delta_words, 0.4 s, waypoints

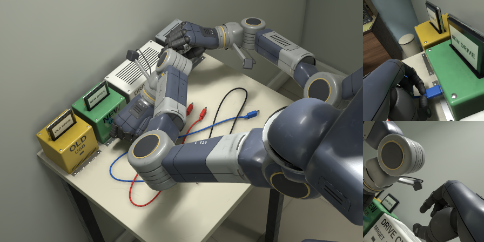R -109 968 977, -87 46 -18, -43 -88 -20, 11, tips 15 28 125, 15 65 126, 6 43 74, -10 40 66, -22 39 59. L -231 1082 828, -31 94 12, 62 11 77, 0, tips 16 -37 106, 19 -53 109, 7 -45 63, -10 -43 56, -21 -41 51. Base. Camera 1112, -6 78 62, 100 7 0

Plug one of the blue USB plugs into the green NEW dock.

R away 1 tipaway 0 open 1t500500500i500500500m500500500r500500500l500500499 L left 9 up 1 away 10 tipaway 0t502490495i502510494m500500500r500500500l500500500 B500500500
